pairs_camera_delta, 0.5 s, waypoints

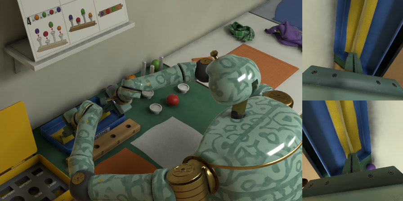R -179 33 1794, -51 37 78, -55 -83 3, 2. L -316 123 1659, -52 37 77, 55 84 -4, 2. Base. Camera 1172, 7 -79 -60

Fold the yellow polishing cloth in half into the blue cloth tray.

R: position x=+20 y=+25 z=-2 rotation rx=-2.9 ry=+2.1 rz=-3.1 grip=-2 | L: position x=+18 y=+25 z=-2 rotation rx=-3.3 ry=+1.4 rz=-3.0 grip=-2 | base forward=+0 left=+1 turn_left=+0.0
